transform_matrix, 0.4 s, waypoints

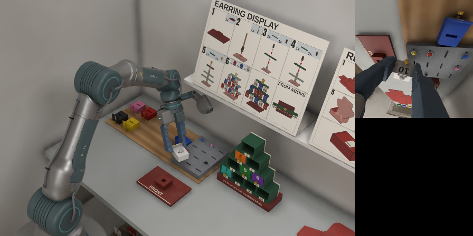R 563 -24 86, -14 -43 -89, 96 -28 -2, 43. Base. Camera -416 -935 1277, 57 54 -62, 69 -72 0
matrix: 0.245 0.959 -0.143 0.563 0.857 -0.283 -0.431 -0.024 -0.454 -0.016 -0.891 0.086; gripper: 0.043
base: 0.000 0.000 0.000

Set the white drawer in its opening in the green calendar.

matrix: -0.247 0.962 0.118 0.533 0.858 0.273 -0.434 -0.121 -0.450 -0.006 -0.893 0.084; gripper: 0.040
